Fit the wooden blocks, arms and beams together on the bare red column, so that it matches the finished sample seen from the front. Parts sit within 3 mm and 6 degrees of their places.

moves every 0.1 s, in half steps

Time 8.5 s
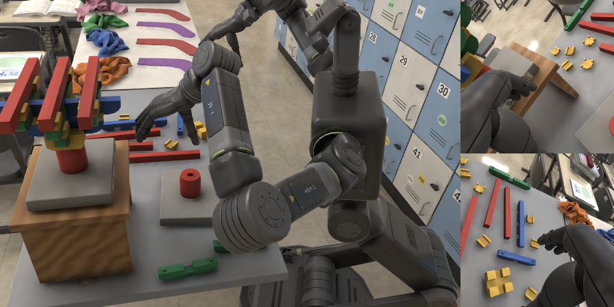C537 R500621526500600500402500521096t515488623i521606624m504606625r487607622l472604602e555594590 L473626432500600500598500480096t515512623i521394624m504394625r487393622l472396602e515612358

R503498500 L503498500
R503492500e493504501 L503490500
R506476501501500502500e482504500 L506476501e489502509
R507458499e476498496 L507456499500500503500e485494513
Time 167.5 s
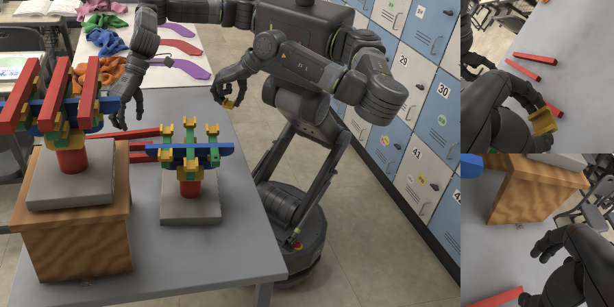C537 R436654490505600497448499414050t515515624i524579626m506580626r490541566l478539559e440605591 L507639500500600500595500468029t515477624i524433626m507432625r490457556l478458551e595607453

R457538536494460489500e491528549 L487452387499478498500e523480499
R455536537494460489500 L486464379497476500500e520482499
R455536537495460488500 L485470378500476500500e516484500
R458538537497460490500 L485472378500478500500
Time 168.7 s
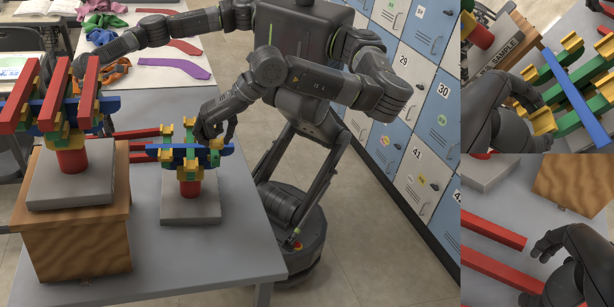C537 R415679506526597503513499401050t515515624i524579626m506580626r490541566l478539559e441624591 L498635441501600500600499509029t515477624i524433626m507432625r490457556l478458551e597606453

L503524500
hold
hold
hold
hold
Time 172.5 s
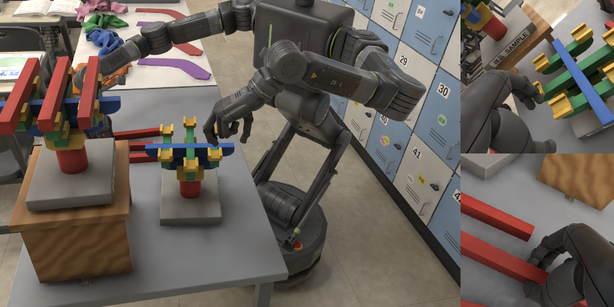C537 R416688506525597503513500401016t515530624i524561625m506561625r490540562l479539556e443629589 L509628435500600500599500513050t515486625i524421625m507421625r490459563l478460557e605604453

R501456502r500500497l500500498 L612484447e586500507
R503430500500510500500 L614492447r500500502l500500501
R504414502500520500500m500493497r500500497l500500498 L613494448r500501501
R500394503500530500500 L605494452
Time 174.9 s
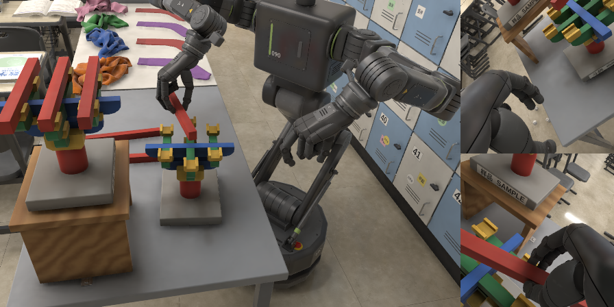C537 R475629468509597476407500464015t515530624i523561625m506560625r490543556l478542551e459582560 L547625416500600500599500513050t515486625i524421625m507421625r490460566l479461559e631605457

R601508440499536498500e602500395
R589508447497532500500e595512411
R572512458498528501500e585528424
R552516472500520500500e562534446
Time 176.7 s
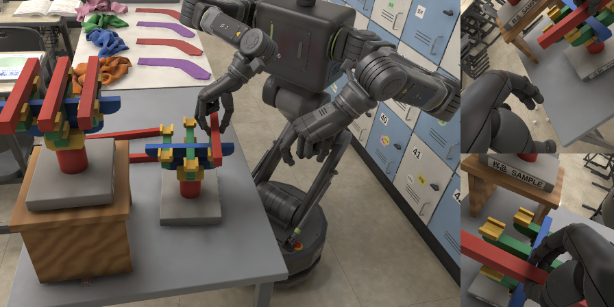C537 R497634454503597474400500491015t515530624i523561625m506560625r490543556l478542551e482588538 L547625417500600500599500513050t515486625i524421625m507421625r490460566l479461559e631605457

R498510504501498504500
R498512504
R498506504
R498506504
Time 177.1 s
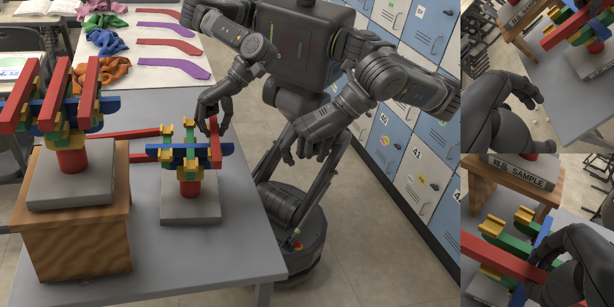C537 R497636454501597475400498490015t515530624i523561625m506560625r490543556l478542551e481589538 L547625416500600500599500513050t515486625i524421625m507421625r490460566l479461559e631605457

R500508503
R500508503
R500504503500498500500
hold
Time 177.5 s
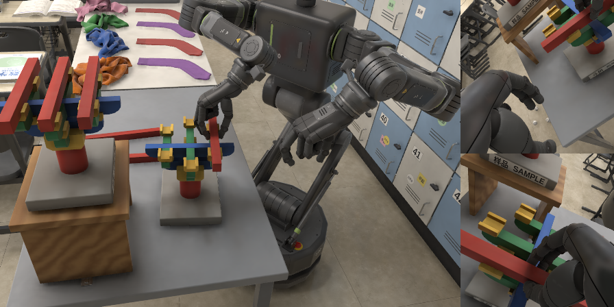C537 R497638454501597475401498490015t515530624i523561625m506560625r490543556l478542551e481590537 L547625417500600500599500513050t515486625i524421625m507421625r490460566l479461559e631605457

hold
hold
R500498503t500507499i500497500m500496499
R500500503t501500500i500499500m500499500
Rt500499500i500501500m500501500
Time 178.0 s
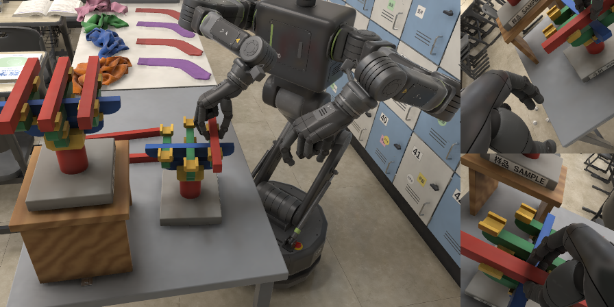C537 R497638454501597475401498489017t515529624i524561625m506561626r490543556l478542551e481590537 L547625417500600500599500513050t515486625i524421625m507421625r490460566l479461559e631605457

R501500504t500499500i500502500m500502500
Rt500499500i500503500m500503500
R498494504t500498500i500503500m500503500
R498480504t500492500i500509500m500510500r500500503l500499503
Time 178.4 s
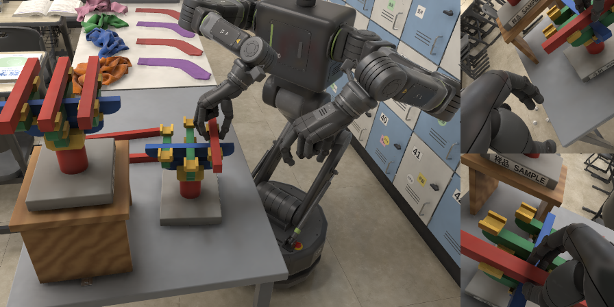C537 R497638454501597475401498489021t515528624i524564625m506564626r490543556l478542551e481590538 L547625417500600500599500513050t515486625i524421625m507421625r490460566l479461559e631605457

R495464507500498500500t500490500i500511500m500512500r500499504
R487452516500488500500i500510500r500498507l501498506
R475448529500476500500l500499504
R458458543500468500500r500501503l500500502e432476556
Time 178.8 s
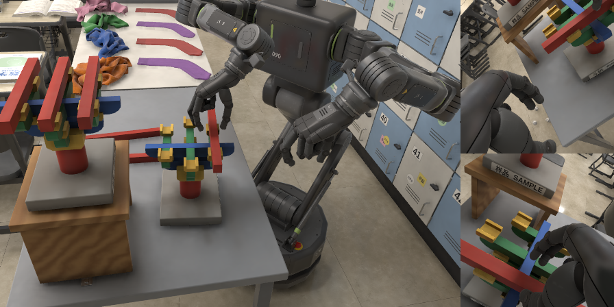C537 R495631456503597475402498482042t515518624i524575625m506575626r490541562l478539556e477586541 L547625416500600500599500513050t515486625i524421625m507421625r490460566l479461559e631605457

R448480553500462500500r500500502l500500502e418486570
R443500557500460500500r500500502e414500579 L498498504
R443510557499458498500r500499503e415514583
R445518559502458499500l501500502e422522585
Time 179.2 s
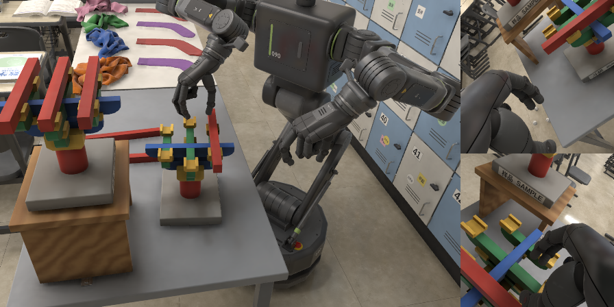C537 R486629465508597476408498461043t515518624i524576625m506576626r490541565l478539558e461586556 L547625417500600500599500513050t515486625i524421625m507421625r490460566l479461559e631605457

R443518557499458498500r500499501e429522590
R445522559500460500500e439532587
R443520557500460500500e445534590
R445518556502460499500e453534588
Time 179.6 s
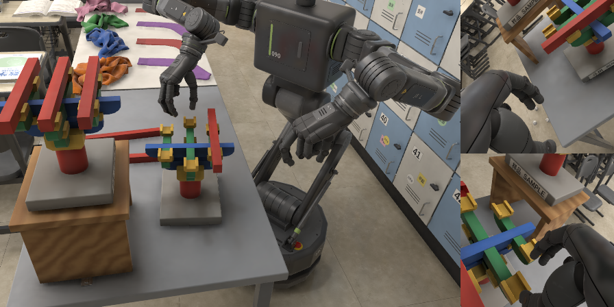C537 R475633476514597479422498437043t515518624i524576625m506576626r490540566l479539559e448591573 L547625417500600500599500513050t515486625i524421625m507421625r490460566l479461559e631605457

R445520556500460497500e460530590
R445524556499460498500
R447528555500460500500
R448534551500458500500
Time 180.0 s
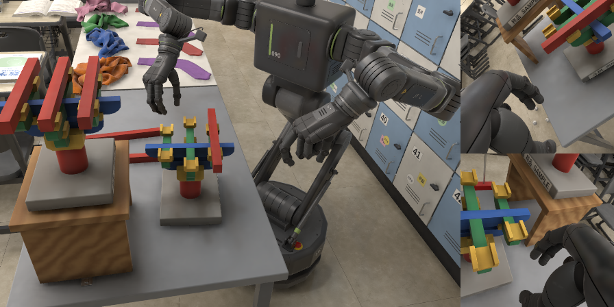C537 R464638487520597485444499417043t515518624i524576625m506576626r490540566l479539559e441597590 L547625417500600500599500513050t515486625i524421625m507421625r490460566l479461559e631605457

R455544545502458499500
R461556538500458500500
R470564530500460500500
R478572521500460500500
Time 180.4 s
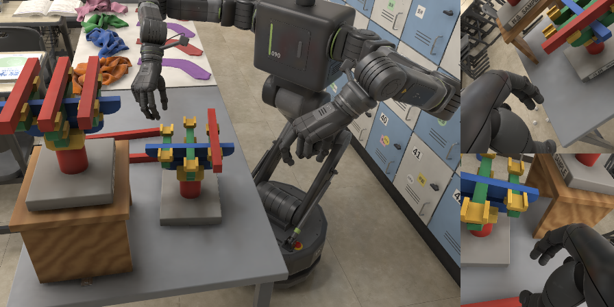C537 R457647494524597491466499406043t515518624i524576625m506576626r490540566l479539559e439605600 L547625417500600500599500513050t515486625i524421625m507421625r490460566l479461559e631605457

R487576513500460500500e500540503
R495578507500458500500e501540489
R500578503500458500500e503542482
R501580502500458500500
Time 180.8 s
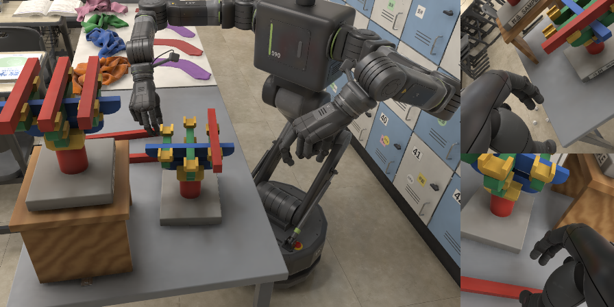C537 R455664496526597499496500400043t515518624i524576625m506576626r490540566l479539559e439613599 L547625417500600500599500513050t515486625i524421625m507421625r490460566l479461559e631605457

R500574500500462500500
R501566502500470500500
R501554502500482500500
R501530502
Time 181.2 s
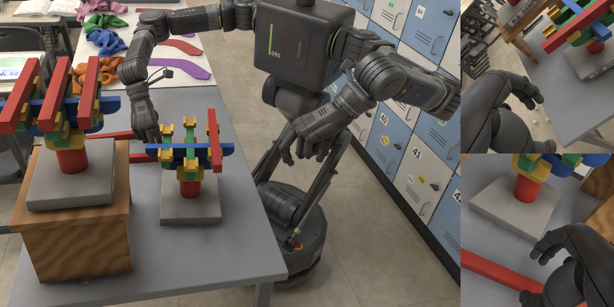C537 R455677496526596504517500401043t515518624i524576625m506576626r490540566l479539559e440622595 L547625417500600500599500513050t515486625i524421625m507421625r490460566l479461559e631605457

R500512503498498501500
hold
hold
hold
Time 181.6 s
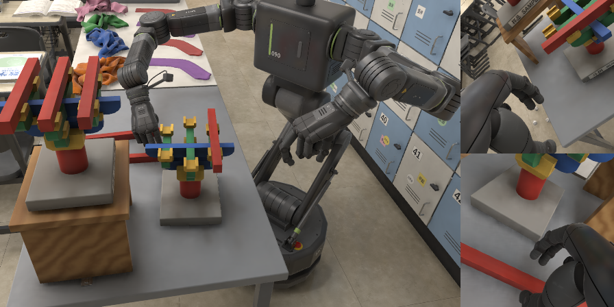C537 R455679496525597504518500402043t515518624i524576625m506576626r490540566l479539560e440623595 L547625417500600500599500513050t515486625i524421625m507421625r490460566l479461559e631605457

R498520501t500506500i500495500m500493499
R498540501t500511500i500489500m500488499
R501550502t500512500i500488500m500487500
R501540502t500511500i500488500m500489500e504514492
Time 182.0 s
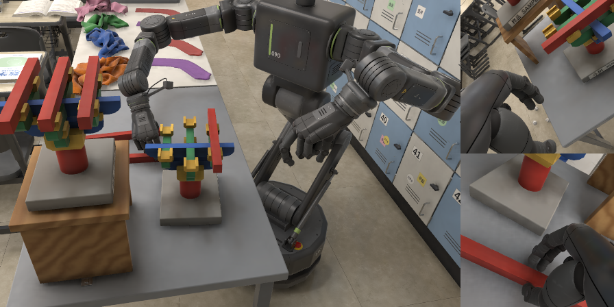C537 R455686496525597504518500402022t515528624i524565625m506564625r490540566l479539559e441626594 L547625417500600500599500513050t515486625i524421625m507421625r490460566l479461559e631605457

R501524502t500509500i500495500m500495500
R500506503t499500500i500495500m500499500
R500482503t500503498i499499499m500497498
R500460503t501509497i499496499m500495498r500500497l500500498
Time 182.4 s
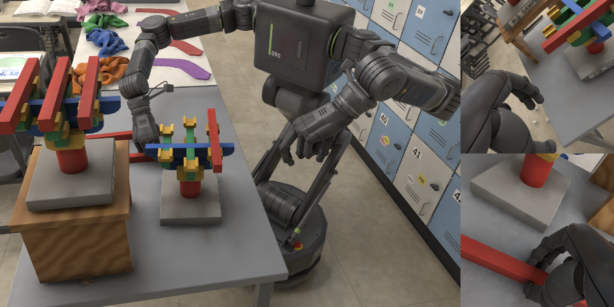C537 R455687496525597504518500402018t515529624i524561625m506562625r490540566l479539559e441626594 L547625417500600500599500513050t515486625i524421625m507421625r490460566l479461559e631605457

R498432501t502515495i499495498m500493497
R500414503r500500497l501500497
R501396502i499493498m499492497r500500497
R501382502r500500497l501501498e493444501
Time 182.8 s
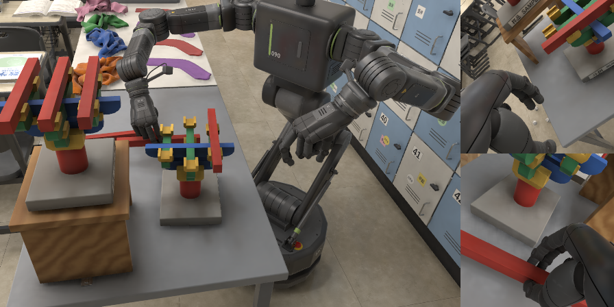C537 R455670496525597504517499402015t516531624i524562625m506561625r490540562l479540556e440620595 L547625417500600500599500513050t515486625i524421625m507421625r490460566l479461559e631605457

R501376502r500500497l500500498
R500376503r500500497l500500498
R500382503502504499500
R500390503502510499500r500501497l500501498
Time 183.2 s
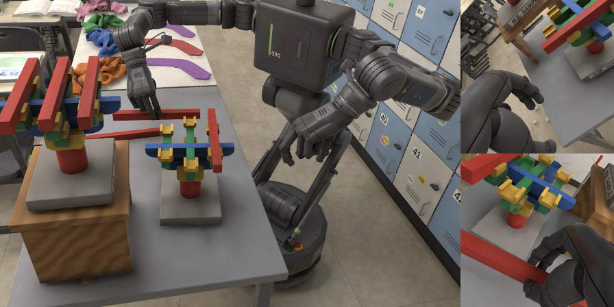C537 R454647496526597504516500401015t516531624i523561625m506561625r490540559l479540554e439610595 L547625417500600500599500513050t515486625i524421625m507421625r490460566l479461559e631605457

R501412502500522500500e500450510
R501430502500534500500e500456516
R503442500500540500500r500501499l500501498e501460517
R502448496500542500500e503462510
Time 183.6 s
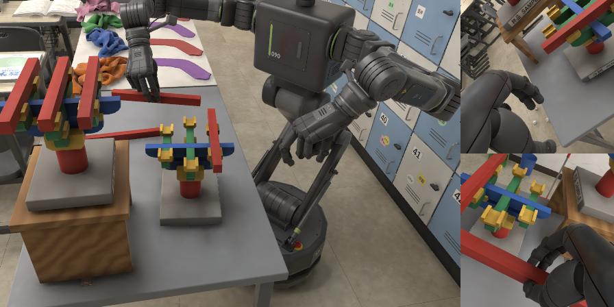C537 R455634496526597498494500400015t516531624i523561625m506561625r490541557l478541552e439601598 L547625417500600500599500513050t515486625i524421625m507421625r490460566l479461559e631605457

R504450486500542500500e506458498
R508456478500542500500t500513497m500493498r499501499e507462486
R513464466500542500500
R514474460500542500500
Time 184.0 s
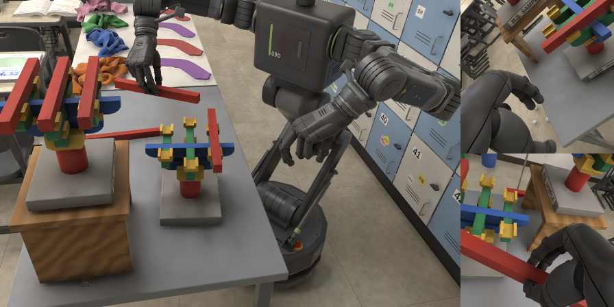C537 R456627490524597491466500406015t515530624i523561625m506561626r490542556l478542551e440594596 L547625417500600500599500513050t515486625i524421625m507421625r490460566l479461559e631605457

R517484455500542500500
R516494456500542500500
R516500453498542501500
R514504454498542501500
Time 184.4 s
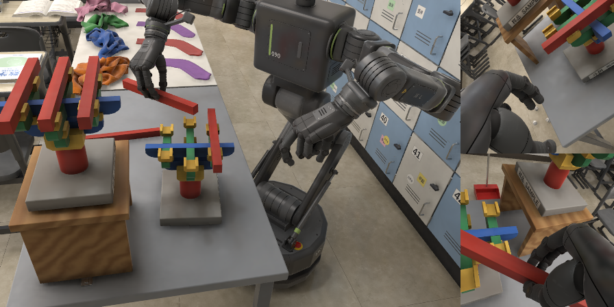C537 R459626481521597485442500419015t515530624i523561625m506561626r490542556l478542551e443589587 L547625417500600500599500513050t515486625i524421625m507421625r490460566l479461559e631605457

R516504453498544501500
R514506454500544500500
R516506453500542500500e535480432
R516506453500542500500e539482431
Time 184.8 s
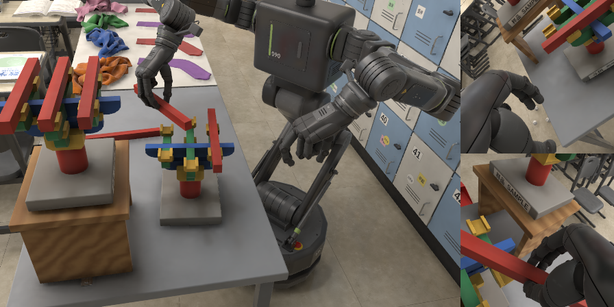C537 R462628471516597480421500438015t515530624i523561625m506561626r490542556l478542551e449586574 L547625417500600500599500513050t515486625i524421625m507421625r490460566l479461559e631605457

R516504453500542500500e544484430
R516506453500542500500
R514508454500542500500
R516510453498542501500
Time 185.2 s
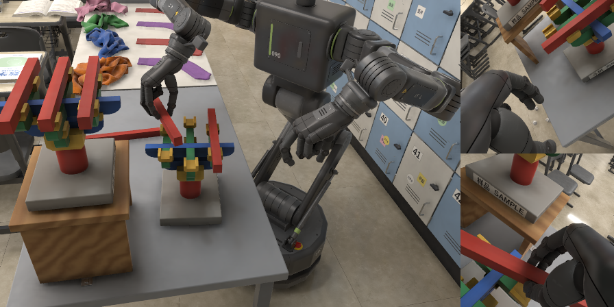C537 R464629461510597477407501463015t515530624i523561625m506561626r490542556l478542551e458584560 L547625417500600500599500513050t515486625i524421625m507421625r490460566l479461559e631605457

R514508454498544501500
R516510456498542501500
R513516463500534500500
R510520474500524500500
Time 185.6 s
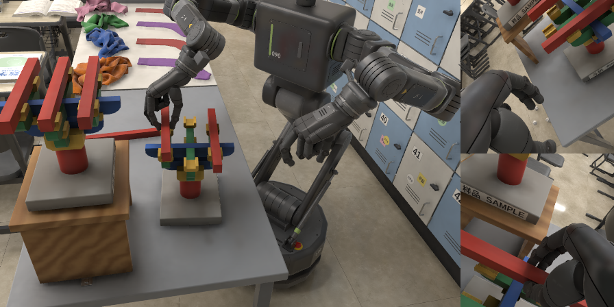C537 R467632453503597475401500487015t515530624i523561625m506561626r490542556l478542551e469586547 L547625416500600500599500513050t515486625i524421625m507421625r490460566l479461559e631605457

R503514487
R500504497498506501500
hold
R501496504
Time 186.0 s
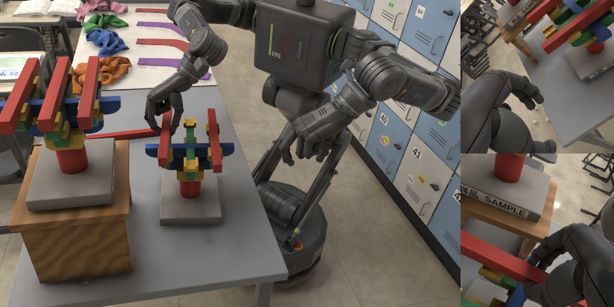C537 R467634451502597474400500491015t515530624i523561625m506561626r490542556l478542551e473587544 L547625417500600500599500513050t515486625i524421625m507421625r490460566l479461559e631605457

hold
R500500503501498502500
R501506502504498505500
R501508502505498506500
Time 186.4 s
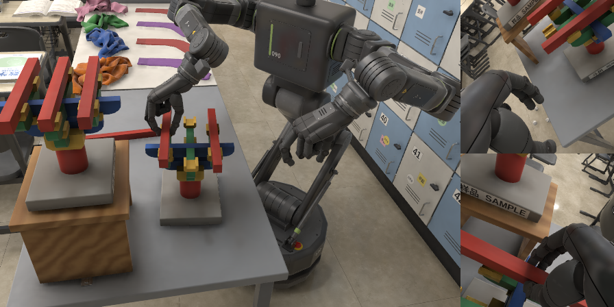C537 R467635451500597476400498491015t515530624i523561625m506561626r490542556l478542551e473588543 L547625417500600500599500513050t515486625i524421625m507421625r490460566l479461559e631605457

R501508502
R498506504
R498508504
R498508504e502500499
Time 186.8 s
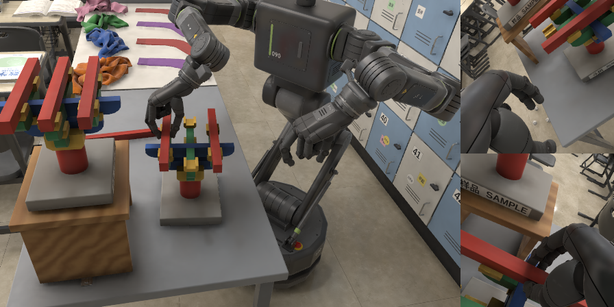C537 R467636451499597477401497490015t515530624i523561625m506561626r490542556l478542551e474588543 L547625417500600500599500513050t515486625i524421625m507421625r490460566l479461559e631605457

hold
R500500503
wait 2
Rt500507498i500497499m500496498
R498500504t500499500i500499500m500499500
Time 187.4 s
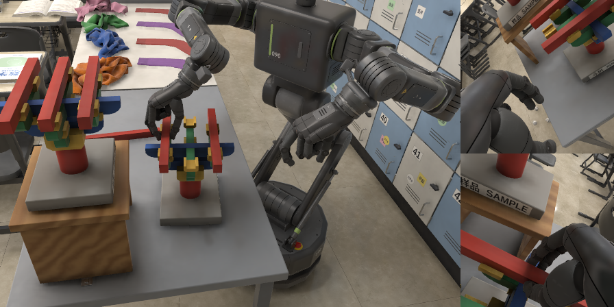C537 R467638451499597477401497490016t515530624i523561625m506561626r490542556l478542551e474588543 L547625417500600500599500513050t515486625i524421625m507421625r490460566l479461559e631605457

Ri500501500m500501500
R500500503t500499500i500502500m500502500
Rt500499500i500503500m500503500
R500494503t500498500i500503500m500503500
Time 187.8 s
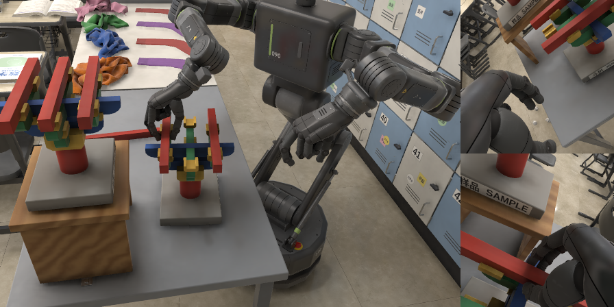C537 R467638451499597477401497490019t515528625i524563625m506562626r490542556l478542551e474588543 L547625417500600500599500513050t515486625i524421625m507421625r490460566l479461559e631605457

R498478504t500492500i500508500m500509500r500499504l500499503
R499460506500498500500t500489500i500512500m500513500
R495440512500486500500t500492500m500511499r501497505l501498506
R487432521500472500500m500506499r500499505
